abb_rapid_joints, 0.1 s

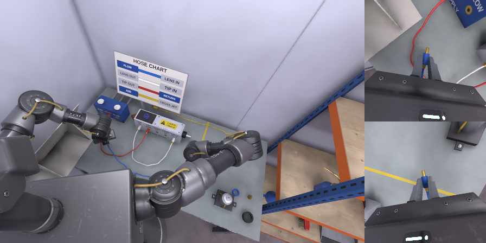R joints 71 70 -123 139 -79 -51 76, 219 -476 87, 6 -31 -95, -100 1 -6, 15. L joints 90 -10 -127 93 -67 -20 28, 500 36 97, 35 16 -92, 24 -97 -8, 15. Torso joints 888. Base. Camera -24 -244 1063, 52 -17 -84, -17 -98 9
T_ROB_R: MoveAbsJ [71.1,69.6,-122.6,138.8,-78.8,-51.0,76.1], vmax, fine, tool0;
T_ROB_R: g_MoveTo 14.6;
T_ROB_L: MoveAbsJ [89.9,-9.6,-126.5,93.0,-67.5,-19.7,27.8], vmax, fine, tool0;
T_ROB_L: g_MoveTo 14.7;
Set_torso [887.9];
Set_base [0.0,0.0,0.0];

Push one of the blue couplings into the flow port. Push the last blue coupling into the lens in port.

T_ROB_R: MoveAbsJ [75.3,61.1,-126.0,136.8,-78.7,-51.1,73.2], vmax, fine, tool0;
T_ROB_R: g_MoveTo 0.0;
T_ROB_L: MoveAbsJ [89.2,-8.6,-125.3,87.8,-65.6,-19.9,14.6], vmax, fine, tool0;
T_ROB_L: g_MoveTo 0.0;
Set_base [-0.1,0.0,0.0];
